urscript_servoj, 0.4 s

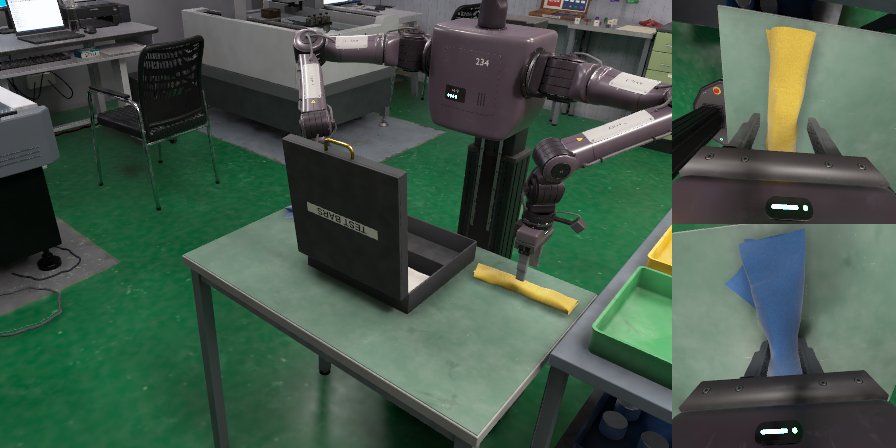R joints 92 57 -123 107 -60 -8 48, 409 -278 13, -1 0 -100, -100 0 1, 39. L joints 106 79 -130 126 -68 -11 47, 327 321 65, 0 0 -100, 100 5 0, 68. Torso joints 708. Base. Camera 1467 732 797, -65 -58 -48, -67 74 1
servoj([1.6032, 0.9879, -2.1441, 1.8662, -1.0422, -0.1334, 0.8409]) # right
rq_move(166) # right
servoj([1.8496, 1.3715, -2.2691, 2.1960, -1.1871, -0.2006, 0.8173]) # left
rq_move(98) # left
set_torso([0.708])
set_base([0.000, 0.000, 0.0000])

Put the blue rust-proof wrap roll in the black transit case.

servoj([1.6118, 0.9910, -2.1393, 1.8760, -1.0567, -0.1296, 0.8485]) # right
rq_move(183) # right
servoj([1.8502, 1.3744, -2.2693, 2.1976, -1.1876, -0.2016, 0.8160]) # left
